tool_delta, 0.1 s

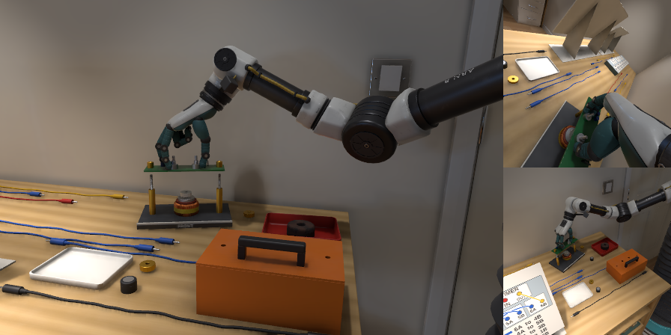R -139 183 799, 0 100 0, -99 0 -14, 57, tips 15 11 124, 24 82 126, 6 84 125, -10 43 56, -22 42 50. Base. Camera 1138, 1 23 97, 100 -3 0

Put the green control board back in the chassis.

R500500507499497498485t501518498i500492499m501489498r500500500l500500500 B500500500
